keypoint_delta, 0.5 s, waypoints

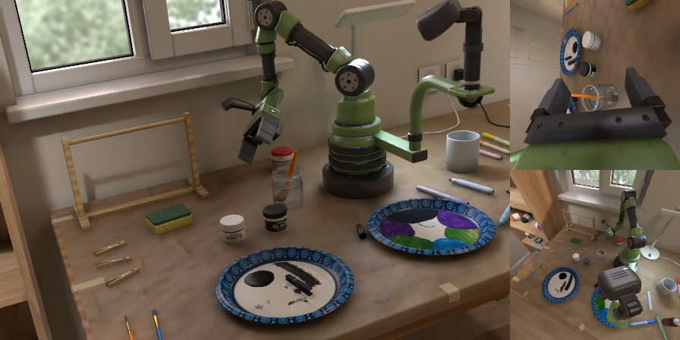R -44 485 1357, -29 48 -83, -51 66 56, 90. Camera 1372, -3 37 93, 100 9 0

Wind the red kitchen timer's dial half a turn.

R499489490411571546542561597
